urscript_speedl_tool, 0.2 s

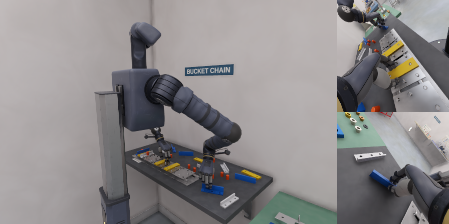R 208 588 972, -2 100 -4, -33 -5 -94, 0, tips 15 39 124, 23 55 125, 7 54 125, -10 40 61, -21 39 55. L -41 576 1294, 0 100 -2, -66 2 75, 29, tips 16 -25 124, 24 -68 126, 6 -68 125, -10 -43 56, -22 -42 51. Base. Camera 617, 0 18 98, 100 2 0

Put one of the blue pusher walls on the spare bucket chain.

speedl(in_tool([-0.015, -0.005, -0.067, 0.00, -0.01, 0.13]), a=5) # right
rq_move(255) # right
set_thumb([0.000, 0.000, 0.000]) # right
set_index([0.000, 0.000, 0.000]) # right
set_middle([0.000, 0.000, 0.000]) # right
set_ring([0.000, -0.001, -0.012]) # right
set_little([0.000, 0.000, 0.000]) # right
speedl(in_tool([-0.001, 0.001, 0.006, 0.00, 0.00, 0.00]), a=5) # left
rq_move(214) # left
set_thumb([-0.006, 0.090, 0.020]) # left
set_index([0.006, -0.050, 0.010]) # left
set_middle([0.007, -0.045, 0.015]) # left
set_ring([0.000, 0.000, 0.000]) # left
set_little([0.000, 0.000, 0.000]) # left
set_base([0.000, 0.000, 0.00])
